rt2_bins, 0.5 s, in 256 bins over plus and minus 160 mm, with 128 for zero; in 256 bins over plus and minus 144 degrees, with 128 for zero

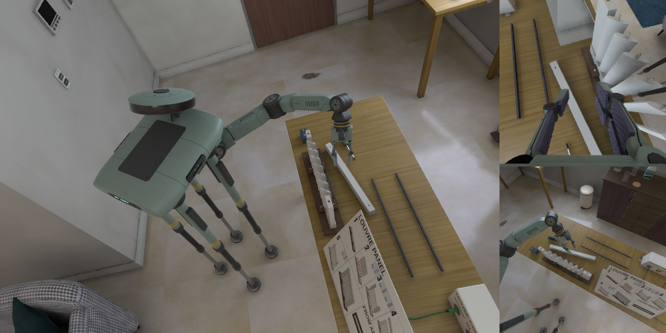R 361 -602 1002, -52 -18 -83, -33 94 0, 47. Base. Camera -398 -902 2170, 41 46 -79, 46 -85 -26

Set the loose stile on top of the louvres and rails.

0 157 124 58 125 136 148 155 128 128 128
